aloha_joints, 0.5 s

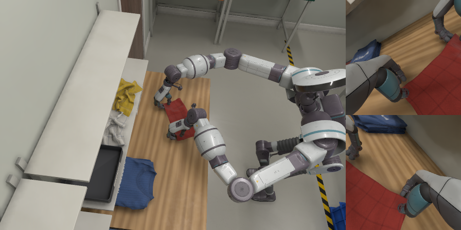R joints 115 31 -77 69 79 -73 8, 923 -140 819, -26 -9 -96, 83 48 -27, 25, tips 21 35 153, 30 81 154, 6 81 154. L joints 108 35 -72 100 49 -91 71, 819 88 820, -13 -3 -99, -97 -21 13, 24, tips 21 -36 153, 30 -80 155, 6 -81 154. Torso joints 295. Base. Camera 852 932 2194, 1 -59 -81, -99 -10 7
[1.884, 0.612, -1.257, 1.743, 0.855, -1.580, 1.240, 0.21, 0.021, -0.036, 0.153, 0.030, -0.080, 0.155, 0.006, -0.081, 0.154, 2.016, 0.542, -1.339, 1.203, 1.383, -1.272, 0.133, 0.21, 0.021, 0.035, 0.153, 0.030, 0.081, 0.154, 0.006, 0.081, 0.154, 0.295, 0.000, 0.000, 0.000]

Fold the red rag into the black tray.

[1.888, 0.605, -1.249, 1.688, 0.857, -1.555, 1.198, 0.25, 0.021, -0.034, 0.153, 0.030, -0.082, 0.155, 0.006, -0.083, 0.154, 2.023, 0.484, -1.326, 1.081, 1.387, -1.269, 0.065, 0.25, 0.021, 0.033, 0.153, 0.030, 0.082, 0.154, 0.006, 0.083, 0.154, 0.295, 0.000, 0.000, 0.000]
